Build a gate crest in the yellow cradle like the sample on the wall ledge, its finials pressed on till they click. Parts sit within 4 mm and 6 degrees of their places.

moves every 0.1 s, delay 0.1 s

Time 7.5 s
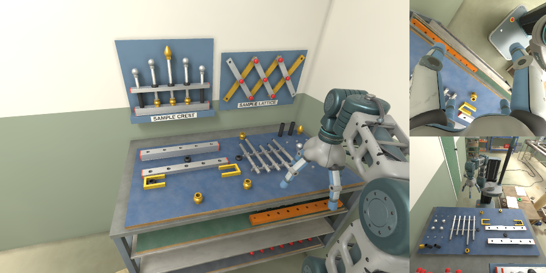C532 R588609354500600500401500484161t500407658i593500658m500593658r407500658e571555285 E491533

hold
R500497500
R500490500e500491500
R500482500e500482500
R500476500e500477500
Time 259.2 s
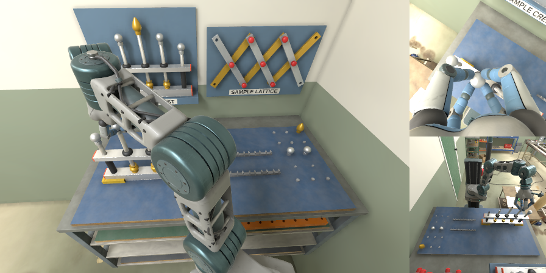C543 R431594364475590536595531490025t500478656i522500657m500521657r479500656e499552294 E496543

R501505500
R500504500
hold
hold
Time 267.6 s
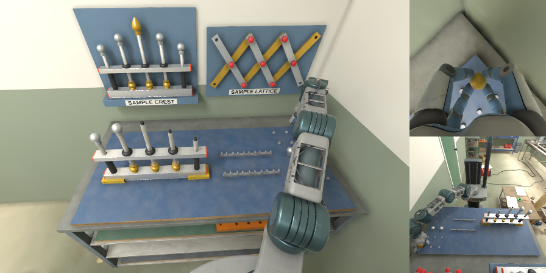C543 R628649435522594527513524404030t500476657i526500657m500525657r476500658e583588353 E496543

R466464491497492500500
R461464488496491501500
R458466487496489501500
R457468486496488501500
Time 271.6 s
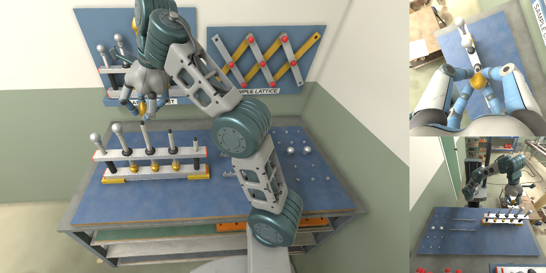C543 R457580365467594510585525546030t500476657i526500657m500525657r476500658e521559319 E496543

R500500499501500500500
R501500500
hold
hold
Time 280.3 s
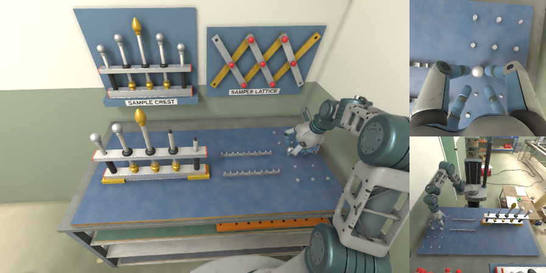C543 R603647392496594534579524444047t500467657i533500657m500533657r467500657e589557306 E496543

R499521508i502500501m500502501r498500501
R499519506501500501500
R500514505t500499501
R501507502
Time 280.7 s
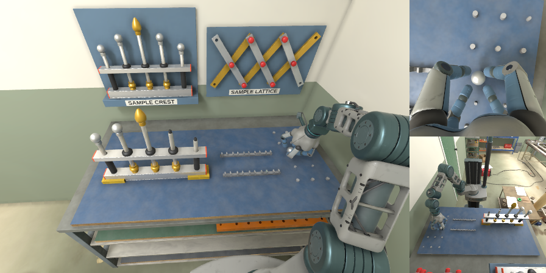C543 R603655395495594534579524444044t500468657i531500657m500531657r469500657e590560311 E496543

hold
hold
hold
Rt500505500i495500500m500495500r505500500
hold
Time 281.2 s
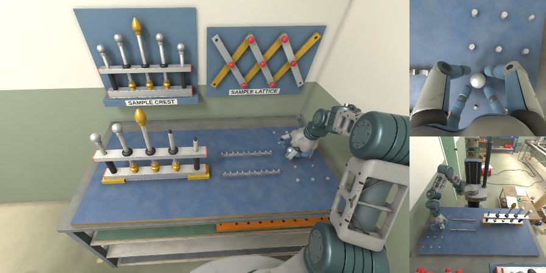C543 R603657395495594534579525444046t500468658i532500657m500532658r468500657e590561312 E496543

Rt500505500m500495500r505500500
Rt500505500i495500500m500495500r505500500
Rt500505500i495500500m500495500r505500500
Rt500505500m500495500r505500500
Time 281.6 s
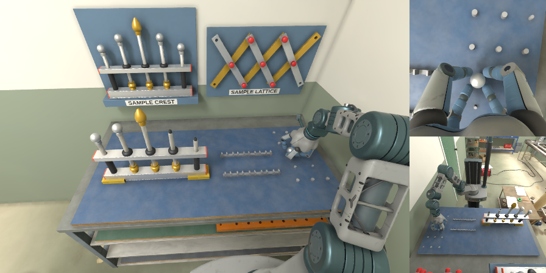C543 R603657395495594534579525444033t500474658i527500657m500526658r474500658e590561312 E496543

Rt500506500i495500500m500495500r505500500
Rt500502499i499500499m500498499r501500499
Rt500505497i492500496m500492496r508500496
Rt500510495i486500493m500485493r515500493
R500499500t500513494i481500491m500480490r519500491
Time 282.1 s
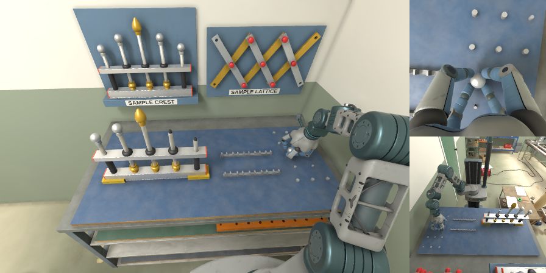C543 R603657395495594534579525444029t500477658i524500657m500524658r477500657e590561312 E496543

R500493500i483500492m500481491
R499487500i483500492r517500492
R498480499500499500500
R496474498499498499500
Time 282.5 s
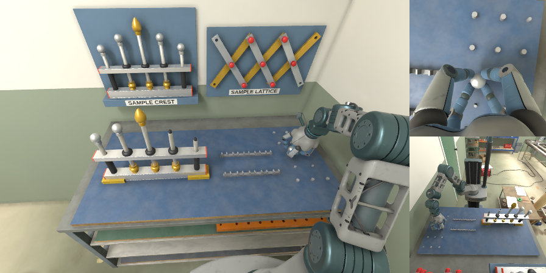C543 R603654395495594534579525444026t500478657i523500657m500523657r478500657e590560311 E496543

R488469495499497499500
R479466492499497500500
R468466488499495500500
R462468485499494500500
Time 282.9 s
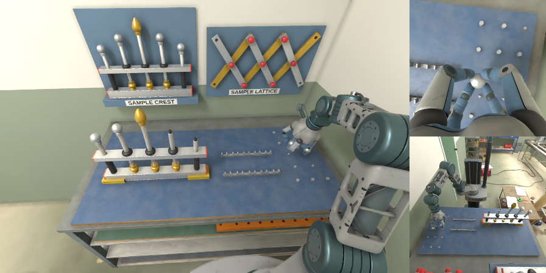C543 R598642393494594534581524447026t500478657i523500657m500523657r478500657e586556305 E496543

R457471485499494499500
R454474485499493499500
R452476486499492500500
R452477487499491500500e492498485
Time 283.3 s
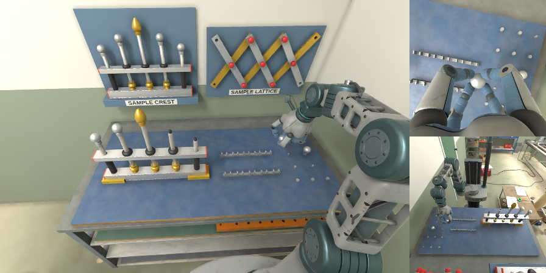C543 R581629387492594532586523454026t500478657i523500657m500523657r478500657e579552296 E496543

R452478487499491500500
R452479488499491500500
R451479489499491500500
R451480490499490500500
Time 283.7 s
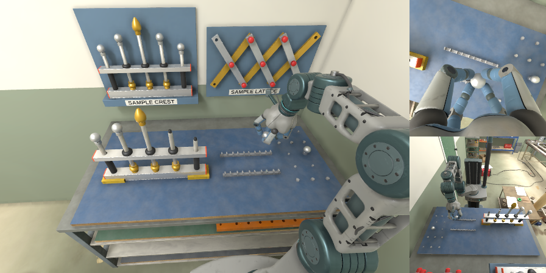C543 R560620381489595530591522465026t500478657i523500657m500523657r478500657e575551290 E496543

R451480489500490501500
R450481490500490501500
R450480490500490501500
R450481491499489500500
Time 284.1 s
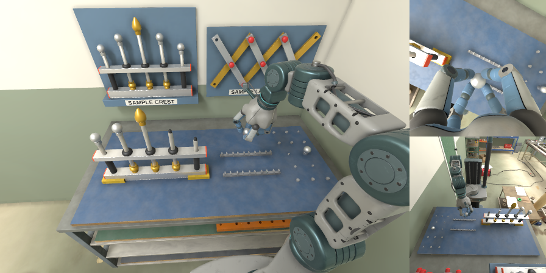C543 R539611377484595528595522478026t500478657i523500657m500523657r478500657e572550290 E496543

R450481491500490500500
R450481491500490501500
R450481490500490501500
R451482491500491501500
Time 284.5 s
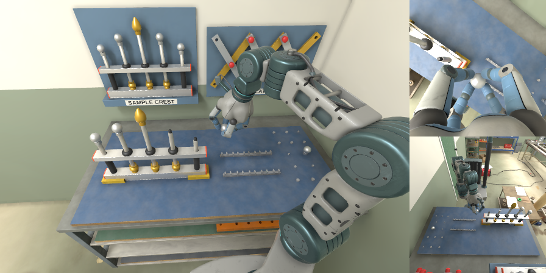C543 R518603372480595526597522493026t500478657i523500657m500523657r478500657e567550294 E496543

R449482491500492501500
R449482491500492501500
R452482490501493501500
R455484491501494501500
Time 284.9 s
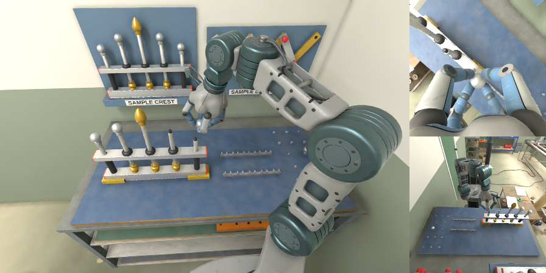C543 R497595368476594523597523505026t500478657i523500657m500523657r478500657e558551301 E496543

R461487492500495501500
R469491493500497501500
R481496495
R489500496
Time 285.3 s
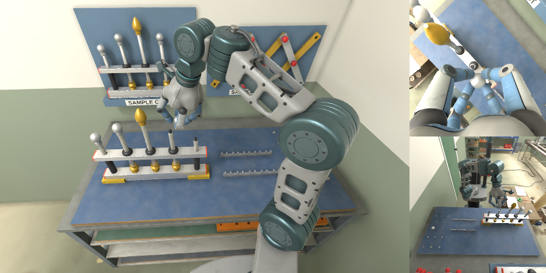C543 R480589365474594521596524512026t500478657i523500657m500523657r478500657e549551306 E496543

R495501499
R499501500
hold
hold
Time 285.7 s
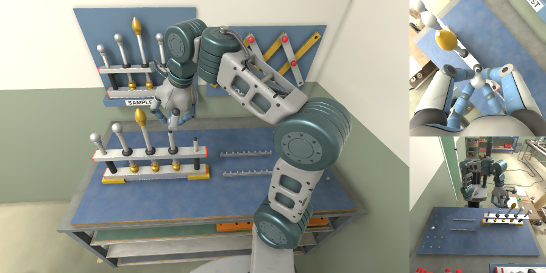C543 R477589364473594522596524512026t500478657i523500657m500523657r478500657e547551306 E496543

R497502503
R493504505
R491504506
R492504505
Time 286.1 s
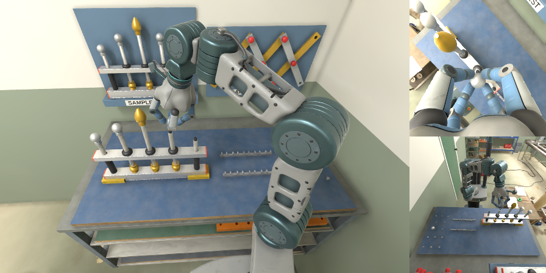C543 R476590365473594522596524512026t500478657i523500657m500523657r478500657e545551307 E496543

R496505504
R499506502
R500506500
R501506499
